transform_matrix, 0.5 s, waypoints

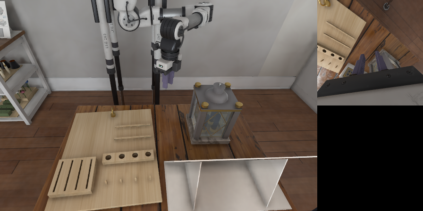R 571 165 218, 0 1 -100, -76 65 1, 30. Base. Camera 1183 65 646, -74 8 -67, 8 100 3
matrix: -0.655 -0.756 0.001 0.571 -0.756 0.655 0.009 0.165 -0.007 0.005 -1.000 0.218; gripper: 0.030
base: 0.000 0.000 0.000

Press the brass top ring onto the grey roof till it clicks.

matrix: -0.953 -0.301 -0.004 0.554 -0.301 0.953 -0.001 -0.026 0.004 0.000 -1.000 0.127
